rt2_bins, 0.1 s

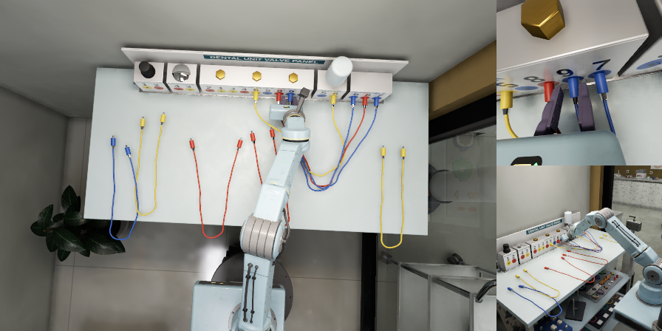R 823 -93 58, 77 0 -64, 0 -100 -1, 25. Base. Camera 494 35 1264, 9 1 -100, 5 -100 0

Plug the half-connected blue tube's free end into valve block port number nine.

0 124 128 134 128 128 128 168 128 128 128
